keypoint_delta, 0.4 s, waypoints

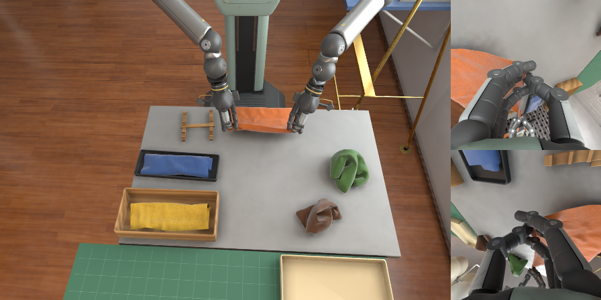R -19 990 742, 19 90 -40, 4 40 91, 0, tips 0 3 142, 23 -7 143, 0 15 150, -23 -4 143. L 221 995 732, -32 87 -37, -5 -41 -91, 0, tips 0 4 144, 23 6 143, 0 -9 150, -23 6 143. Base. Camera 1870, -3 84 54, 100 4 0

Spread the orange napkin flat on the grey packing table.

R500501497t500510494i500500500m500482493r500500499 L500500497t500487493i500499500m500518493r500500500 B500500500
